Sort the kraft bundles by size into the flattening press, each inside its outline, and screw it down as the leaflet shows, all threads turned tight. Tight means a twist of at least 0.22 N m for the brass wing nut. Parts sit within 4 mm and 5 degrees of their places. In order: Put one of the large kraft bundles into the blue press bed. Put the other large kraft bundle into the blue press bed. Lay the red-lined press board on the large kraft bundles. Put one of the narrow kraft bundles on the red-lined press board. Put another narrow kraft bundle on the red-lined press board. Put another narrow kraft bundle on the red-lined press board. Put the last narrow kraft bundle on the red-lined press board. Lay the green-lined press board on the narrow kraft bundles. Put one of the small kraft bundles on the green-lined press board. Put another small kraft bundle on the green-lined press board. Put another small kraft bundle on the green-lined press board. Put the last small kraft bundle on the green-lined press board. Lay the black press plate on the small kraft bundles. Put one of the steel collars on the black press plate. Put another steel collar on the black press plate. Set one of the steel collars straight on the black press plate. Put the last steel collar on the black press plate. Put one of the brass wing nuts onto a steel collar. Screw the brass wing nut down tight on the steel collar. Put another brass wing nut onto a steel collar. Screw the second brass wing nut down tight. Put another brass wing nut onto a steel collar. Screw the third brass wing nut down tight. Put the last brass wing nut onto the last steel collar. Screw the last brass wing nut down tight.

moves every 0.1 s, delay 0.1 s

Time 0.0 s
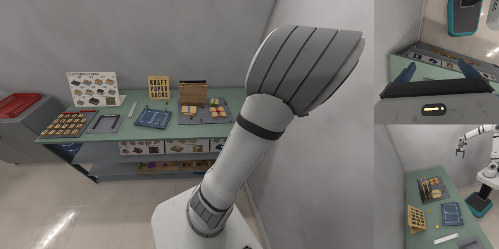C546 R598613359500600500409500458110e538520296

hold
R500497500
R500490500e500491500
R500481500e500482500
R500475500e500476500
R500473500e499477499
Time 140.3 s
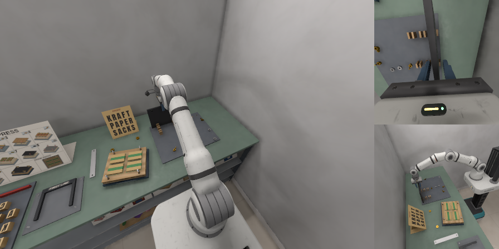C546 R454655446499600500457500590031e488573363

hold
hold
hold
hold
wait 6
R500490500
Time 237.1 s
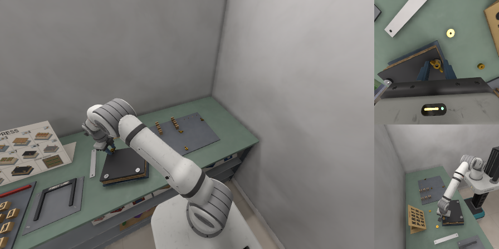C546 R381677364500600500513500599034e448567324

R500489500
R500478500
R500471500
R503473500500498500500
R510482501500492500500
R520492502500486500503
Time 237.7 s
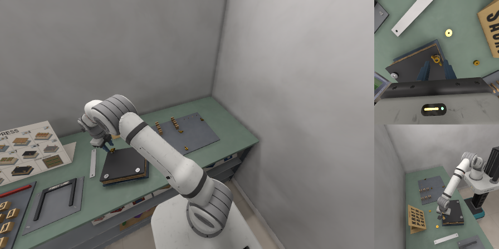C546 R381667364500600500512500599034e450562322

R529499504500482501500
R534501505500481501500
R536503505499480501500
R536504504499480500500
R537505505500480500500
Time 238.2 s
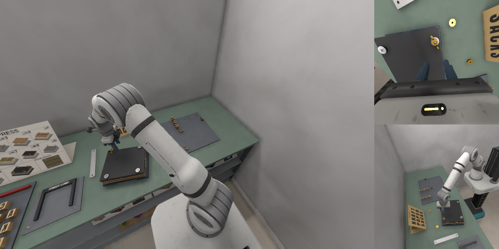C546 R394666366498600500482500598037e458554323

R537505505500480501500
R538505505499480501500
R538506505499480500500
R538506504500480500500
R538506504500480501500
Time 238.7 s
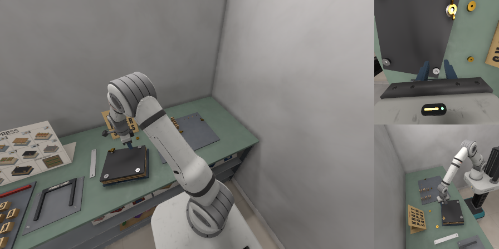C546 R413669369497600498449500586037e468547325

R538506505499480501500
R538506505499480500500
R538506505499479500500
R538506504499479500500
R538506504499480500500
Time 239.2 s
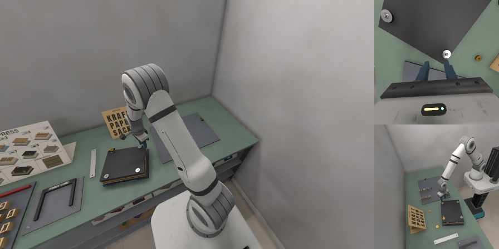C546 R435672372497600496420500560037e478543329

R538506505499480500500
R538506505499480500500
R538507505499480500500
R538507504499480500500
R538506504499480500500
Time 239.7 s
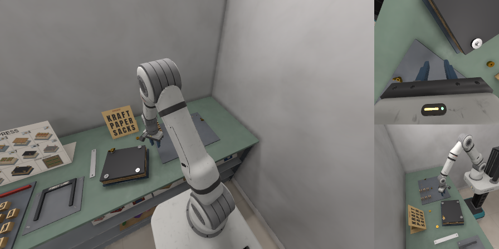C546 R452675374498600494405500532037e485541333

R539506504499480500500
R538506505500479500500
R538506505500479500500
R538506505499480499500
R539506505499480499500
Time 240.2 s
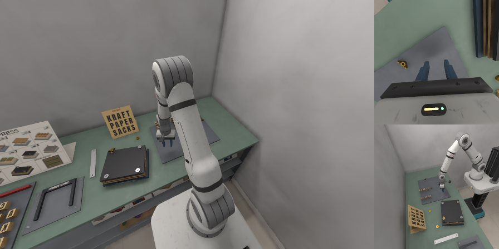C546 R471679376500600492400499496037e493541337

R539506505499480500500
R539506505499480500500
R538507505499480499500
R535508505499480499500
R530510504499482499500
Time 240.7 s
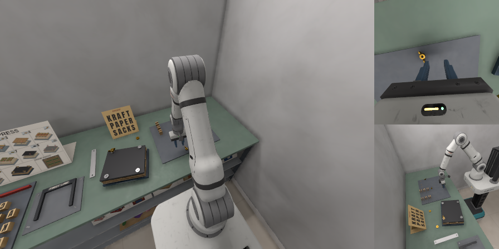C546 R493682379504600491409499459037e504542343

R522510503500485499500
R512509501500489499500
R505506500
hold
hold
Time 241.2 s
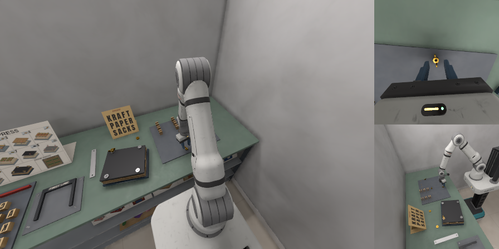C546 R501686380506599491419500442037e506544346

hold
hold
R500506500500497500500
R501512500500495500500
R501517500500495500500
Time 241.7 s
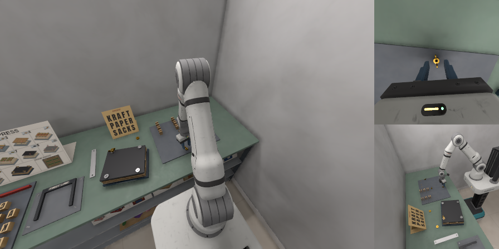C546 R501688380506599491420500440037e506545346

R501516499
R500514499
R500510499
R500505500
hold
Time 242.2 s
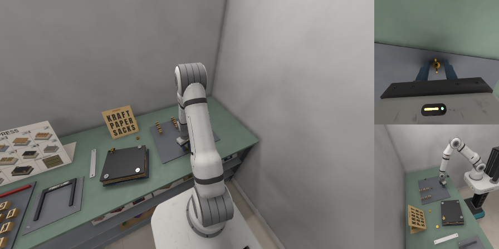C546 R501695380507599491422500438037e505550351

R500500500
R500500500500500500472
hold
hold
hold
hold
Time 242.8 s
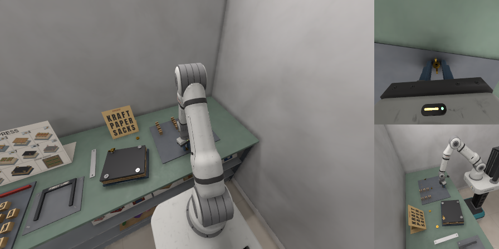C546 R501695380507599492422500438021e505550351

hold
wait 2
R500492500
R499484499
R492475496501498500500
R484472491500495500500
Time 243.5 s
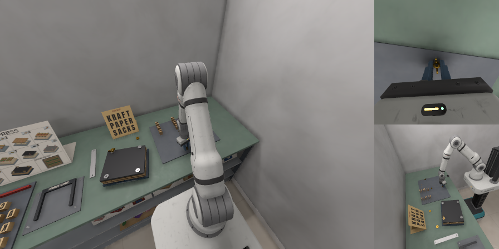C546 R501692380507599492422500438017e505548349

R470473485500493500500
R459477479500492500500
R451482475500492500500
R449485474499493501500
R449488474499493501500
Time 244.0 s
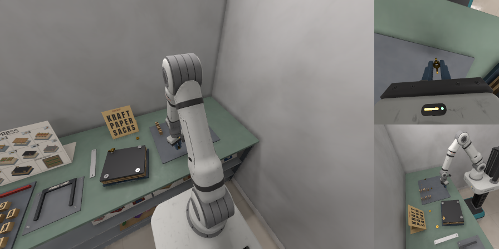C546 R485680372508599493429501429017e497539336

R449490475500493501500
R448492474500493500500
R447492474500493500500
R447493474499493501500
R448493474499493501500
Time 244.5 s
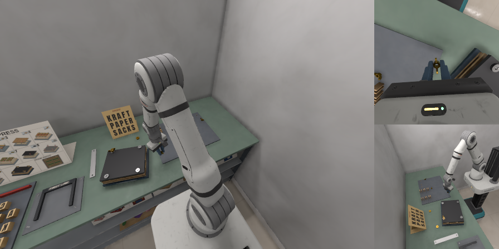C546 R459675359509599494439501421017e484537325

R448493474499494501500
R448492474500494500500
R448493474500493500500
R448493474500493500500
R447493474499493501500
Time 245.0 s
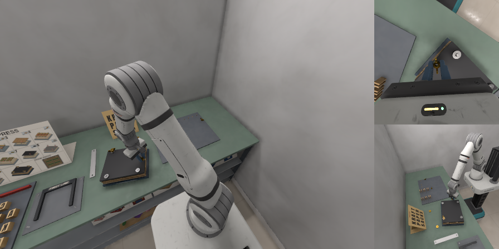C546 R432671345510599495449501414017e472539315

R447492474499493501500
R448493474500493501500
R448493475500493501500
R449493475500494500500
R452493476500494500500
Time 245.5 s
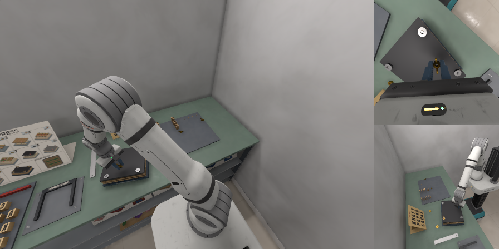C546 R406668332510599496460500409017e461544307

R462497481500495500500
R474500487500496501500
R488501494
R496500498
hold
